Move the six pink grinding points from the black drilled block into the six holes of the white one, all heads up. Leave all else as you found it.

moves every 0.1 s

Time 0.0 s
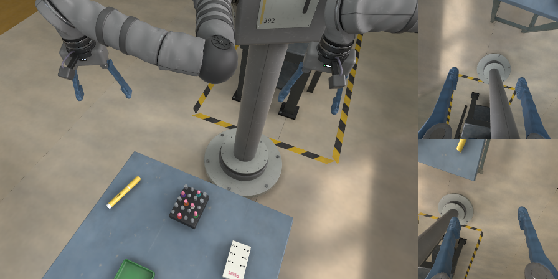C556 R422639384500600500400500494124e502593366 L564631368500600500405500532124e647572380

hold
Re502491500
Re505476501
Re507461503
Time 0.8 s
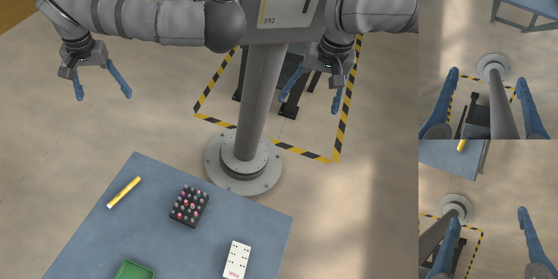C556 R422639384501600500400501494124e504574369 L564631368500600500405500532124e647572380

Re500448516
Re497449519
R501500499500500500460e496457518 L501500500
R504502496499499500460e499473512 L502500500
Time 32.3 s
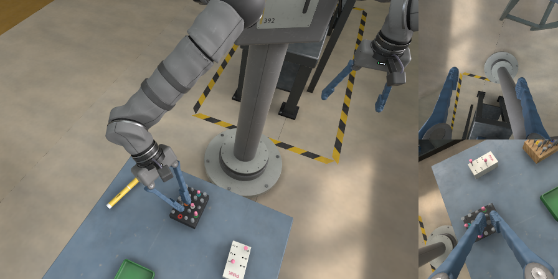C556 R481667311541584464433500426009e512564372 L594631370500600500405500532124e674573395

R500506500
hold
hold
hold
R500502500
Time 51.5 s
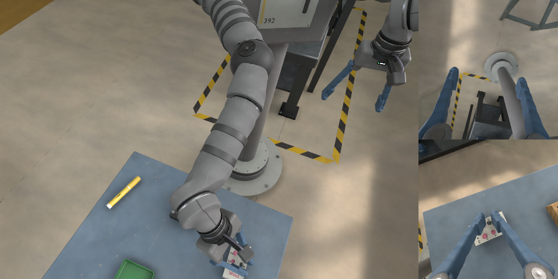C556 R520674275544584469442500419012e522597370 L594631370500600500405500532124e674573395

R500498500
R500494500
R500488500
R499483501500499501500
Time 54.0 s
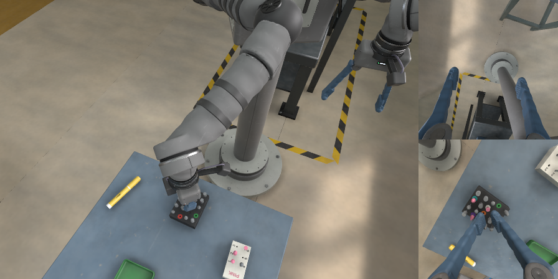C556 R484670314500600501535500407012e533577375 L594631370500600500405500532124e674573395

R500516500
R500520500
R501518500
R500512499
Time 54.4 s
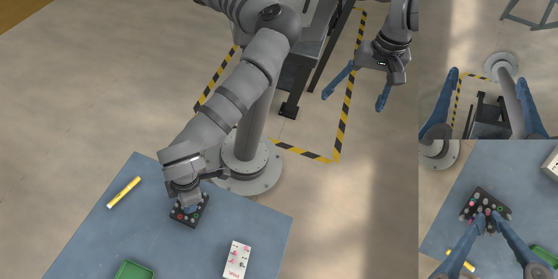C556 R484676314499600500536500407012e534581375 L594631370500600500405500532124e674573395

hold
R500502500
hold
R500501501500500500496
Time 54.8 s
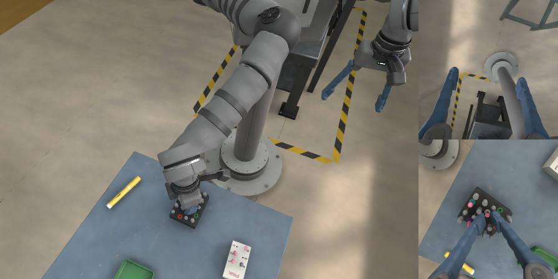C556 R484677314499600500535500407012e534582374 L594631370500600500405500532124e674573395

hold
hold
R500500500
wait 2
R500497500
R500494500
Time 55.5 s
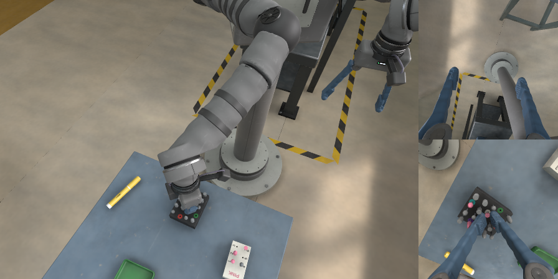C556 R484678314499600500536500407009e534582374 L594631370500600500405500532124e674573395

R500487500
R500482500
R500476499e499483503
R500473499500501500500e498480503
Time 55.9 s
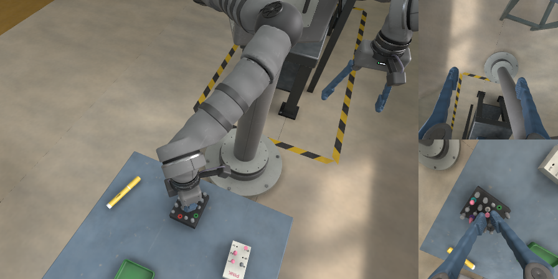C556 R484672314499600499536500407009e534579375 L594631370500600500405500532124e674573395

R502475498500504499500e497482503
R505480497501507499500e499487502
R509488493501514499500e499494501
R513494489501520500500e500498500
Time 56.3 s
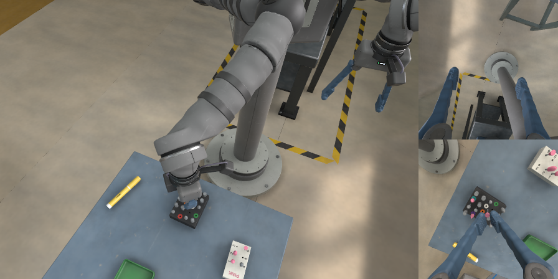C556 R485665313500600500528500404009e534574376 L594631370500600500405500532124e674573395

R518498485500527500500e500502500
R523499482500533500500e501505499
R526500480500537500500e501507499
R528500479500540500500e500510498
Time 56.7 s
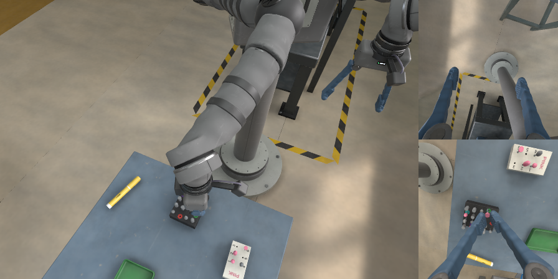C556 R492664307500600500493500400009e534575376 L594631370500600500405500532124e674573395

R528500479500540500500e500511498
R529500478499541500500e500514497
R529501478499541499500
R529500478499541499500
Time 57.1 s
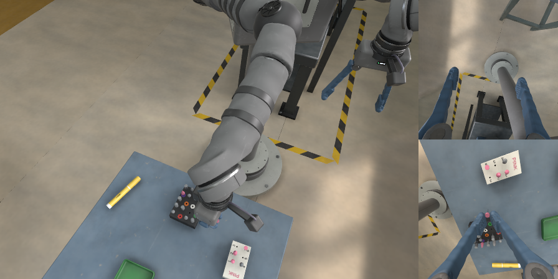C556 R502664300500600500447500415009e534580375 L594631370500600500405500532124e674573395

R528501479499539499500
R528502479500537499500
R524506482500532500500
R519511485500526500500
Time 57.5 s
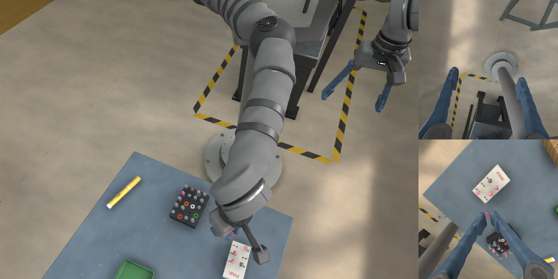C556 R511665293500600501416500446009e531587373 L594631370500600500405500532124e674573395

R513516490499519500500
R509518493499512499500
R505516496499506499500
R501512498
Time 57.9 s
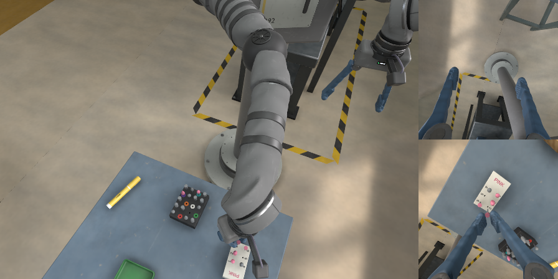C556 R515670290500600500408500462009e529593372 L594631370500600500405500532124e674573395

hold
R500503500
R500501500
hold
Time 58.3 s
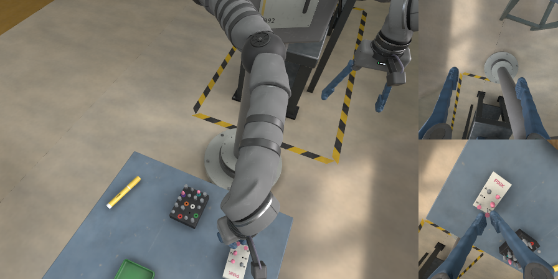C556 R515672290500600500408500462009e529594371 L594631370500600500405500532124e674573395

hold
R500501500
R500503500
R500505500
R500506500
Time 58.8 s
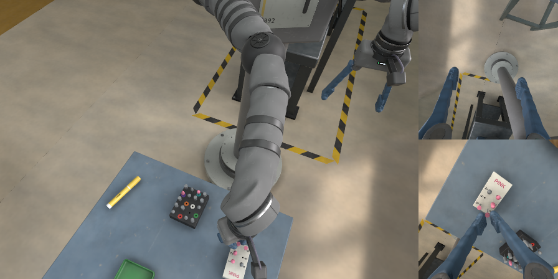C556 R515673290501600500408500462009e528594371 L594631370500600500405500532124e674573395

hold
hold
R500501500500501500500
hold
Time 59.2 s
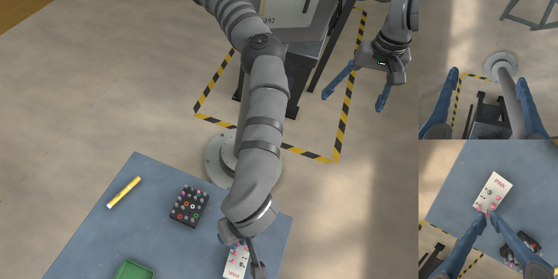C556 R515674290500600500407500462009e528595371 L594631370500600500405500532124e674573395

hold
hold
R500504500
R500508500
R500510500
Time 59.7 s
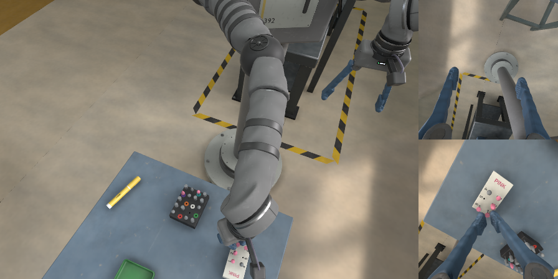C556 R515676290500600500407500463009e528596371 L594631370500600500405500532124e674573395

R500509500500500500503
R500506500
hold
hold
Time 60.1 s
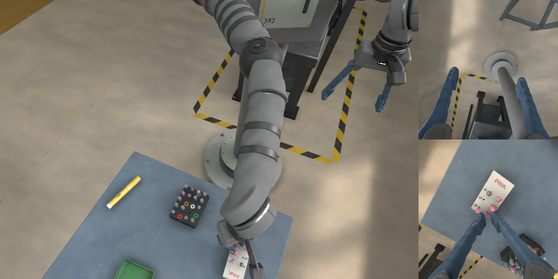C556 R515677290500600500407500463012e528597371 L594631370500600500405500532124e674573395

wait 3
R500498500
R500494500
R500488500
R500482500
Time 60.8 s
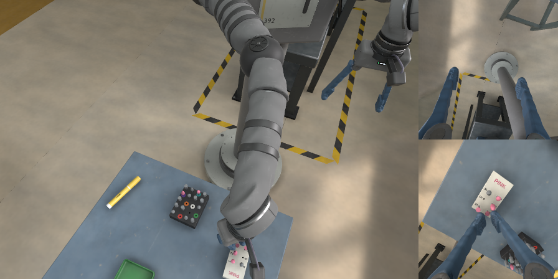C556 R515675290501600500407500463012e528596371 L594631370500600500405500532124e674573395

R501479497499498499500
R502478491496497498500e501483500
R504483482491494495500
R506489473486492492500
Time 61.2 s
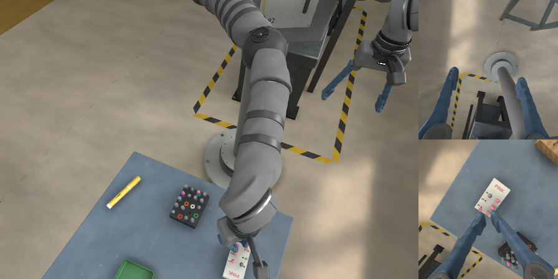C556 R516668286504600494409501458012e529591372 L594631370500600500405500532124e674573395

R508496467482490490500
R508502466481489490500
R508504472483491493500
R505504480488494495500
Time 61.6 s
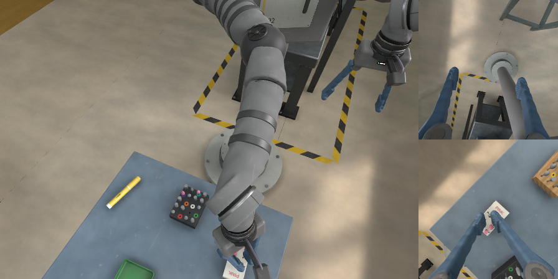C556 R519669276516596475415501448012e528589371 L594631370500600500405500532124e674573395

R503503489493497498500
hold
hold
hold
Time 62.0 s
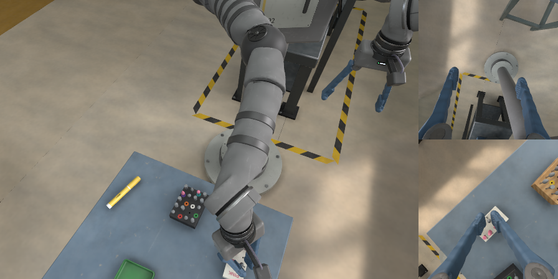C556 R519669274518594472416500446012e528589371 L594631370500600500405500532124e674573395

hold
R501503500499500499500
R501507500
R501513500
R500516500500501499500
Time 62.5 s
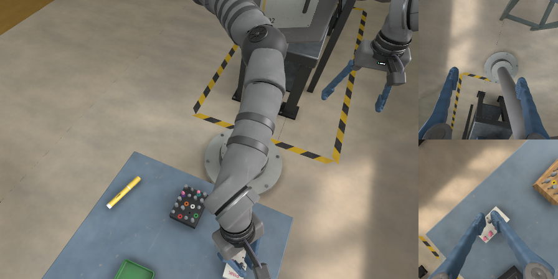C556 R520671274518594471416500446012e528590371 L594631370500600500405500532124e674573395

R500514500
R499509500
hold
hold
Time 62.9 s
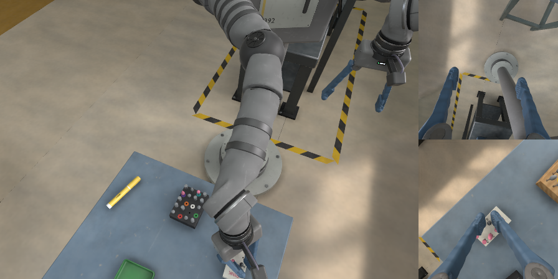C556 R519675274519594471415501447012e527592371 L594631370500600500405500532124e674573395

hold
R500500500500500500497
hold
hold
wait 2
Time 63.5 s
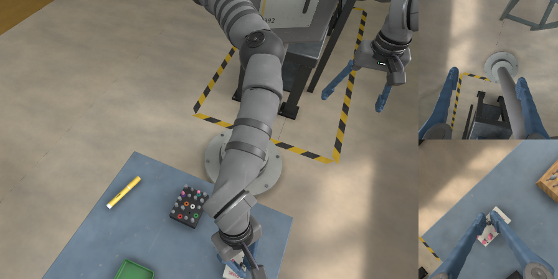C556 R519675274519594471415501447009e527593371 L594631370500600500405500532124e674573395

R500500500500500500497
hold
hold
R500497500
R500494500
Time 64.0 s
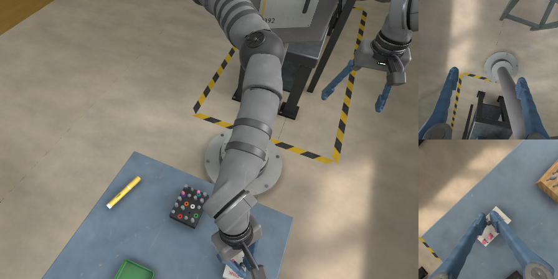C556 R519675274519594471415501447008e527592371 L594631370500600500405500532124e674573395

R500487500
R500482500
R500475500
R500471500
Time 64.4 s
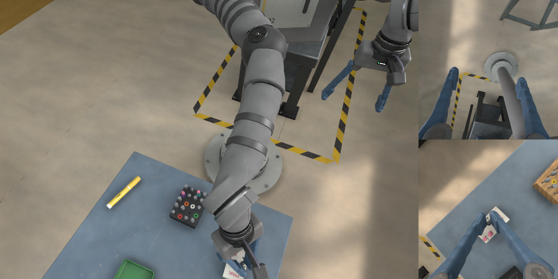C556 R519669274519594471415501447008e528589372 L594631370500600500405500532124e674573395

R499471502500498500500
R497475504500496500500
R492482510500491500500e498481501
R486488516500485500500
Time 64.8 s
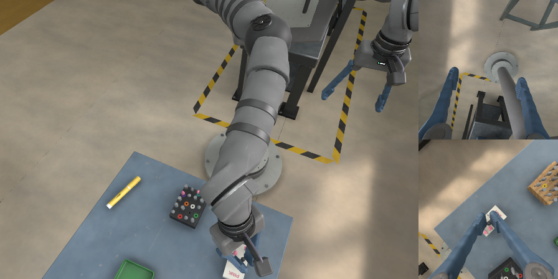C556 R518661275520594471418500443008e529584372 L594631370500600500405500532124e674573395

R479494525501477501500
R473497532501470501500
R468500538501464500500
R463500542501460500500
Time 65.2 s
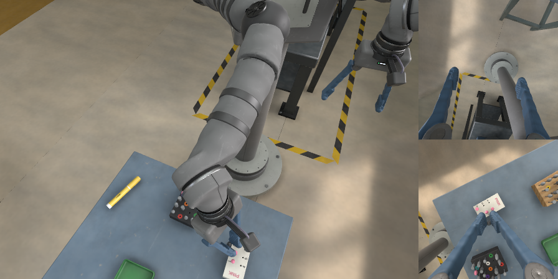C556 R510659285527594479439500421008e526577372 L594631370500600500405500532124e674573395

R460500545501458500500e468478496
R460500546501458500500e468480497
R462500544501460500500e473487497
R465500540501463500500e478494497
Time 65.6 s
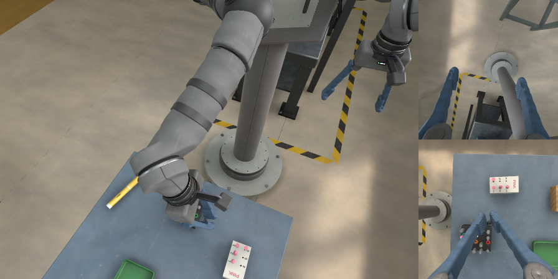C556 R497659300534594494483499401008e516570371 L594631370500600500405500532124e674573395

R470502533501469500500e485500497
R476505526501475500500e490505497
R483512518501484500500e495509497
R491518511500490500500
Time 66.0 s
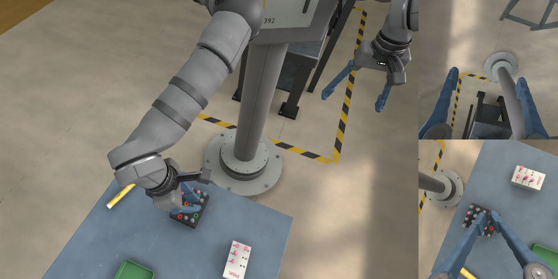C556 R488660310534594505515500401008e512571371 L594631370500600500405500532124e674573395

R496522505
R498522502
R499518500
R499512500
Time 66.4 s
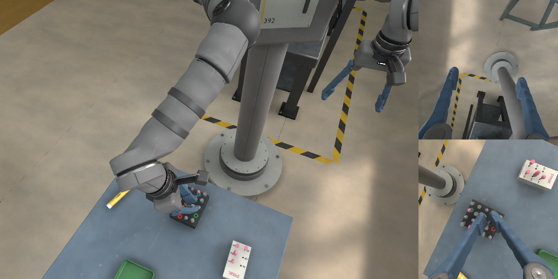C556 R487668311534594506519500402008e511575369 L594631370500600500405500532124e674573395

R500506500
hold
hold
hold
R500501499
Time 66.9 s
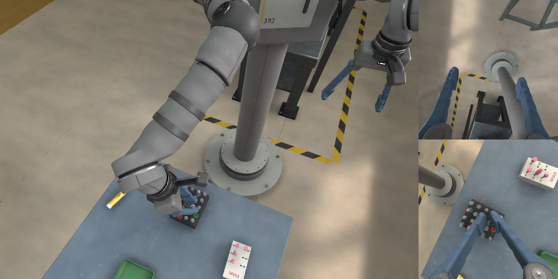C556 R487669311534594506519499402008e511576369 L594631370500600500405500532124e674573395

R500502499
R500504499
R500504500
R500505500
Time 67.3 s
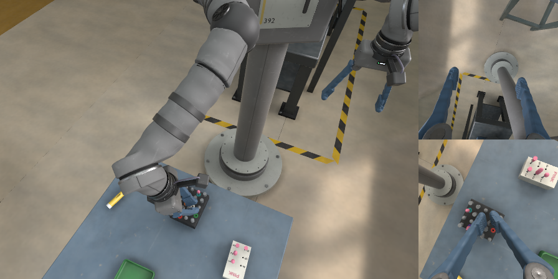C556 R487670311534594506519499402008e511577369 L594631370500600500405500532124e674573395

R500505500
R500504500
hold
hold
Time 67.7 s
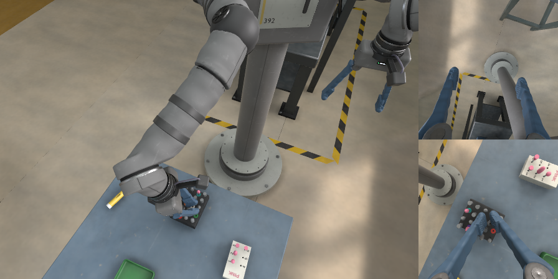C556 R487672311534594506519499402008e511578369 L594631370500600500405500532124e674573395

hold
R500503500
R500506500
R500507500
R500507500500500500504
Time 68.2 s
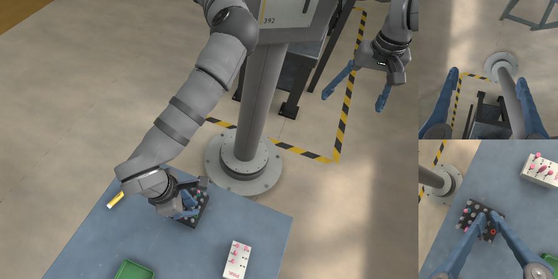C556 R487673311534594506519499402008e511578369 L594631370500600500405500532124e674573395

hold
hold
hold
hold
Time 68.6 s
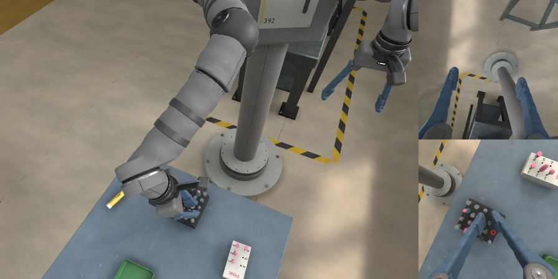C556 R487674311534594506519499402012e511579369 L594631370500600500405500532124e674573395

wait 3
R500497500
R500494500
R501488501
R502484502
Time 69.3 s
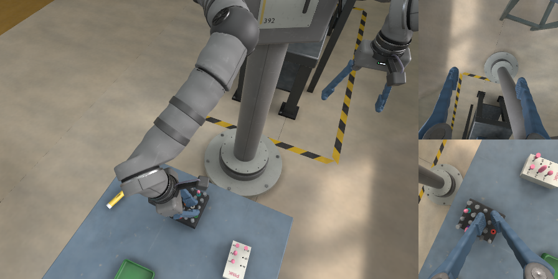C556 R487673311534594506519499402012e511578369 L594631370500600500405500532124e674573395

R507482508500497500500
R513484515501493500500
R521493524501490500500
R525500529501488500500e526484510
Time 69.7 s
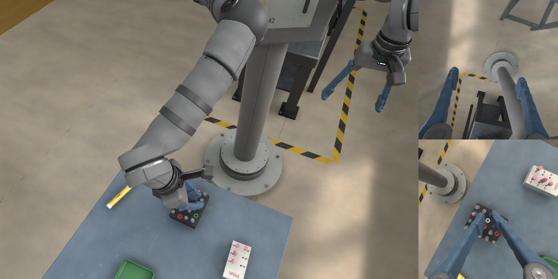C556 R491667315533594508525500403012e516573371 L594631370500600500405500532124e674573395

R523505526501489500500
R517505519501492500500
R509504511501495500500
hold
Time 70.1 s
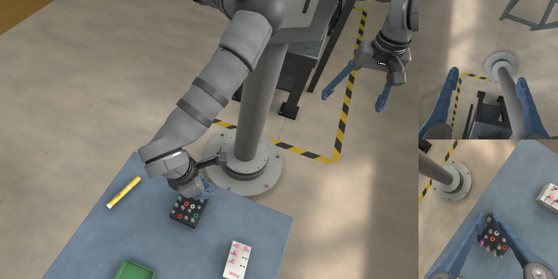C556 R497669323532594512534500406012e523570373 L594631370500600500405500532124e674573395

hold
hold
hold
R500503500
R500507499
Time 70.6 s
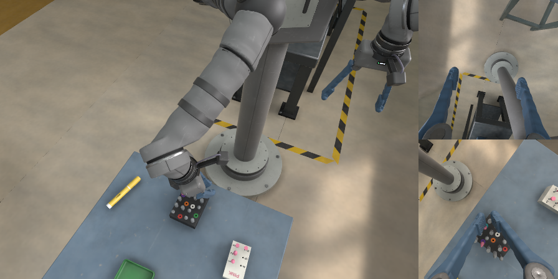C556 R498669323532594512535500406012e523570373 L594631370500600500405500532124e674573395

R500511499
R500514500
R500512500
R500508500
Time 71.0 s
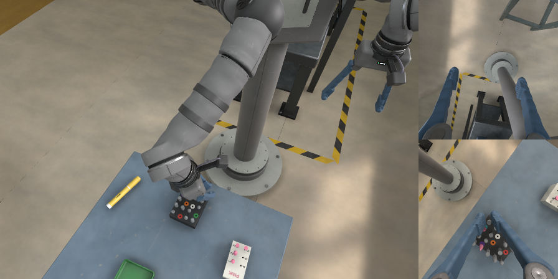C556 R498673323532594513535501406012e523573372 L594631370500600500405500532124e674573395

hold
R499501500
hold
R500501500500500500497
R500500500
hold
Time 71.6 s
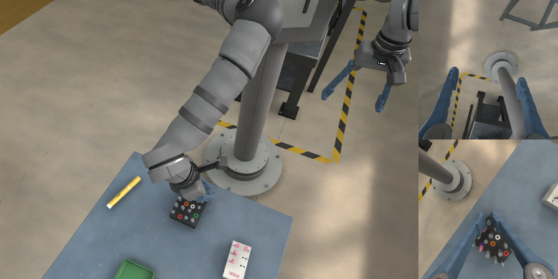C556 R498674323532594512535500406012e522573372 L594631370500600500405500532124e674573395

hold
hold
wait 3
R500498500
R500494500
